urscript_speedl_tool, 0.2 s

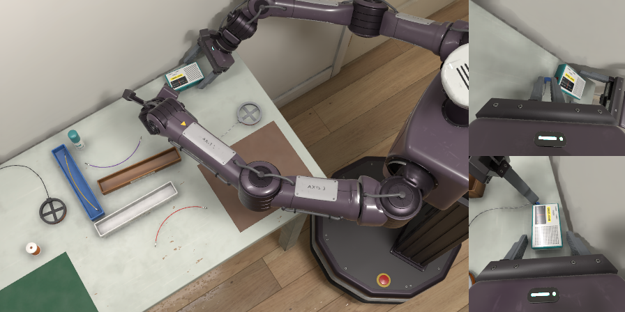R -118 1591 829, -63 71 -32, -45 0 89, 80. L -201 1589 753, 1 76 65, 57 -54 62, 15. Base. Camera 1611, 0 94 34, 100 0 0

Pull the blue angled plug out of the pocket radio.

speedl(in_tool([0.001, -0.001, -0.006, 0.00, 0.00, 0.00]), a=5) # right
rq_move(70) # right
speedl(in_tool([0.000, 0.001, -0.006, 0.00, 0.00, 0.00]), a=5) # left
rq_move(221) # left
set_base([0.000, 0.000, 0.00])
